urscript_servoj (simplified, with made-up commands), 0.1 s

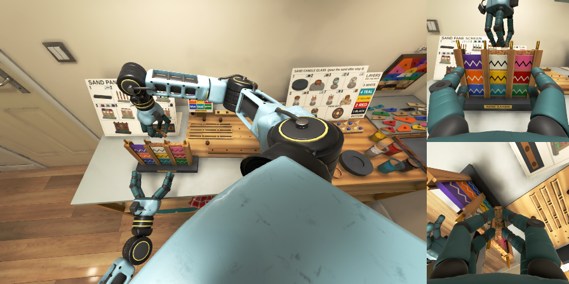R joints 65 39 -62 96 -108 104 -45, 498 -179 217, 0 0 -100, 10 -100 0, 6, tips 18 -10 130, 19 12 131, -19 12 130, -19 -11 130. L joints 20 37 -80 106 77 32 42, 398 -54 149, 65 -75 9, -75 -66 0, 110, tips 19 63 131, 19 -63 131, -19 -63 131, -19 63 131. Torso joints 770. Base. Head -49 55. Camera 101 -54 659, 37 -43 -82, -75 -66 0
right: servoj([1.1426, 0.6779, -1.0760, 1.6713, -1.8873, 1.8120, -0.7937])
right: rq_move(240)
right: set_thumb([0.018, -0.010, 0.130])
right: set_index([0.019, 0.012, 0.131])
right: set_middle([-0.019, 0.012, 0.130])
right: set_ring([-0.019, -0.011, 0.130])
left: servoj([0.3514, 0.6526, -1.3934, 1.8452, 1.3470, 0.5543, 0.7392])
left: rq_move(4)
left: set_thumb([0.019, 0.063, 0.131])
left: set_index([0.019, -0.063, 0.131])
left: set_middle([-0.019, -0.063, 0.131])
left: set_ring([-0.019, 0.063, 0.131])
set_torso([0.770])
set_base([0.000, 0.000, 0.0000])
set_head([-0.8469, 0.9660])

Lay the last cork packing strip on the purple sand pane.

right: servoj([1.3012, 0.5307, -1.1803, 1.5460, -1.8179, 1.8106, -1.0720])
right: rq_move(255)
right: set_thumb([0.018, 0.000, 0.126])
right: set_index([0.019, -0.005, 0.123])
right: set_middle([-0.019, -0.003, 0.124])
right: set_ring([-0.019, 0.003, 0.124])
left: servoj([0.3511, 0.6540, -1.3922, 1.8483, 1.3489, 0.5522, 0.7370])
left: rq_move(5)
set_base([0.000, 0.000, 0.0003])
